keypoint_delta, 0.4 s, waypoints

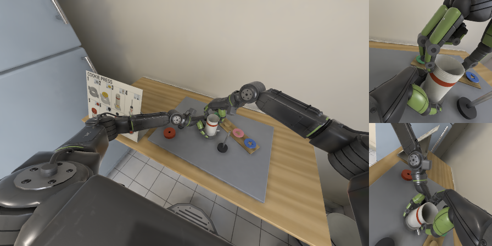R 143 448 409, 0 100 0, -77 1 64, 51, tips 15 14 124, 24 81 125, 6 81 125, -10 40 63, -21 39 57. L 140 549 411, 66 62 -42, -49 -6 -87, 67, tips 16 -5 125, 24 -84 125, 7 -90 125, -10 -42 56, -22 -42 51. Base. Camera 586, 0 76 65, 100 0 0

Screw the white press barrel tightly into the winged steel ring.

R502501500455500489539500509t502531492i499481497m500482495r500500495l500501496 L500501500507500513492499487t503464495i499518498m498519497r500500500l500500500 B500500500
